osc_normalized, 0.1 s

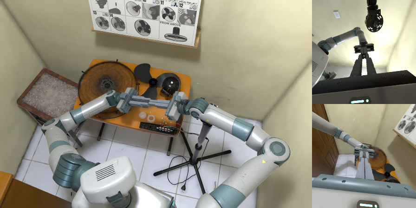R 525 116 1029, 0 87 -49, 100 0 -1, 1. L 524 139 1017, 0 -87 50, 100 0 -1, 15. Base. Camera -2 -182 2259, 39 20 -90, 41 -91 -3

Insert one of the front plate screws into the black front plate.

[0.000, 0.000, 0.000, 0.000, 0.000, 0.000, 1.00, -0.001, 0.001, -0.003, 0.000, 0.000, 0.000, 0.83, 0.000, 0.000, 0.000]
